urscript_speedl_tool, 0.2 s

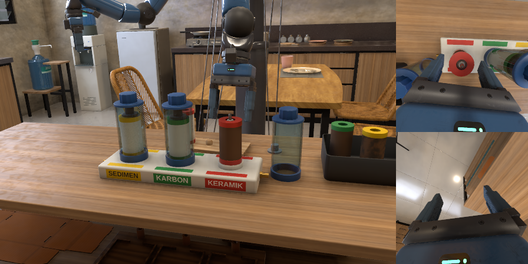R -502 115 1490, 0 100 0, 39 0 -92, 94. L 70 237 814, -12 96 -27, -91 0 41, 78. Base. Camera 409, -1 32 95, 100 4 0

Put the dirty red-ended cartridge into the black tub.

speedl(in_tool([0.000, 0.000, 0.000, 0.00, 0.00, 0.00]), a=5) # right
rq_move(0) # right
speedl(in_tool([-0.024, 0.000, 0.079, 0.00, 0.00, 0.00]), a=5) # left
rq_move(43) # left
set_base([0.000, 0.000, 0.00])
